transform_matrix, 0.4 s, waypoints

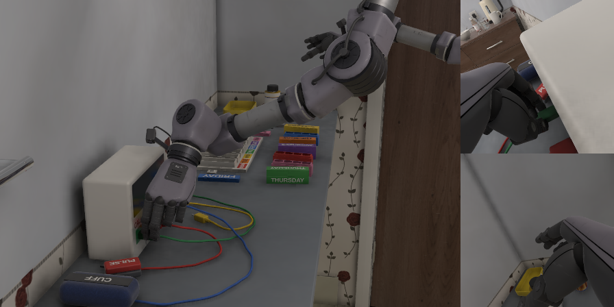R 521 -226 261, 87 27 -42, 39 -89 23, 96, tips 15 -12 123, 26 105 124, 5 106 125, -16 106 122, -40 102 103. L 320 665 54, 18 14 -97, 43 -90 -5, 8, tips 14 -34 124, 21 -59 126, 5 -54 126, -12 -43 55, -28 -40 51. Base. Camera -431 1417 541, 58 -76 -31, -80 -60 -1
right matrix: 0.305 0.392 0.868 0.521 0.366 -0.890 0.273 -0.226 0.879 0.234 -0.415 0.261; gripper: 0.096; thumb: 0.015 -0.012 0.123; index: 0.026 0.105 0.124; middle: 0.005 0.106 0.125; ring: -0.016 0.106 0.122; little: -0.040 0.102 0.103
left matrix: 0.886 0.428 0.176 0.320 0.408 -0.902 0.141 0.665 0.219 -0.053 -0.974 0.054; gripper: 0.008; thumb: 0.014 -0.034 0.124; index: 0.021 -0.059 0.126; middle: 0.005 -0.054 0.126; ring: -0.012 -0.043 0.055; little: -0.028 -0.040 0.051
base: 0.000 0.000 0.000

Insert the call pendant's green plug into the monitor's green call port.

right matrix: 0.305 0.392 0.868 0.520 0.366 -0.890 0.273 -0.226 0.879 0.234 -0.415 0.261
left matrix: 0.887 0.427 0.175 0.321 0.407 -0.903 0.140 0.666 0.218 -0.053 -0.975 0.054; gripper: 0.030; thumb: 0.015 -0.019 0.125; index: 0.023 -0.075 0.126; middle: 0.005 -0.075 0.126; ring: -0.012 -0.039 0.063; little: -0.027 -0.037 0.058
base: 0.000 0.000 0.001
